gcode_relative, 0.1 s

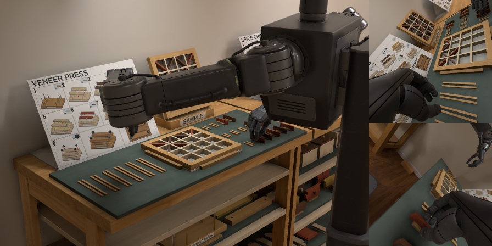R 318 -348 31, 19 6 -98, 26 96 11, 12, tips 13 27 105, 20 52 105, 5 51 105, -8 33 56, -18 33 51. L 519 108 164, 0 0 -100, -49 87 0, 13, tips 13 -27 105, 20 -52 106, 5 -52 105, -8 -34 56, -18 -33 50. Base. Camera -320 1216 705, 48 -80 -35, -86 -51 0

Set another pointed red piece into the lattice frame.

T1 G91 G1 X0.0 Y0.0 Z0.0 A0.0 B0.0 C0.0 S10.8
T1 M100 (thumb) -0.1 2.0 0.0
T1 M100 (index) -0.5 -1.0 0.0
T1 M100 (middle) -0.5 -2.0 -0.5
T2 G91 G1 X0.0 Y0.0 Z0.0 A0.0 B0.0 C0.0 S12.8
